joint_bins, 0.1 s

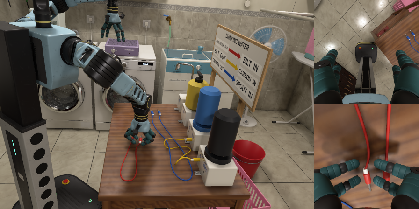R joints 71 124 -116 132 -112 52 79, 175 -452 3, 0 0 -100, -40 92 0, 23, tips 19 -19 109, 19 20 109, -19 20 109, -19 -19 109. L joints 123 9 -97 73 -58 98 -26, 455 -6 373, 0 0 -100, 0 -100 0, 112, tips 19 66 131, 19 -66 131, -19 -66 131, -19 66 131. Torso joints 719. Base. Camera -528 -985 652, 75 49 -45, 58 -81 8

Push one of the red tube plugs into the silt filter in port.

128 128 128 128 127 127 129 52 128 128 128 128 128 128 128 128 128 128 128 128 128 128 128 128 128 128 128 255 128 128 128 128 128 128 128 128 128 128 128 128 128 128 128 128
